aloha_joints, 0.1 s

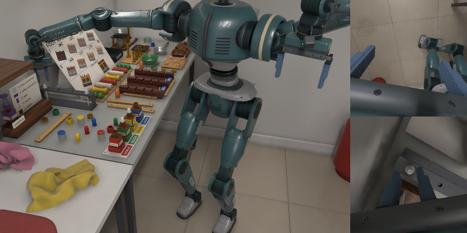R joints 92 62 -114 34 -81 78 -89, 442 -690 120, -8 -15 -98, -87 49 0, 27. L joints 16 119 5 114 125 -98 24, 305 396 373, 0 0 -100, 0 -100 0, 110. Torso joints 406. Base. Camera 1174 567 753, -70 -48 -53, -57 82 1
[0.285, 2.069, 0.086, 1.996, 2.174, -1.702, 0.416, 1.00, 1.605, 1.075, -1.998, 0.585, -1.406, 1.367, -1.556, 0.24, 0.406, 0.000, 0.000, 0.000]

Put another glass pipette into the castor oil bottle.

[0.283, 2.070, 0.088, 1.996, 2.175, -1.702, 0.416, 1.00, 1.577, 1.072, -1.993, 0.581, -1.396, 1.346, -1.555, 0.24, 0.406, 0.000, 0.000, 0.000]
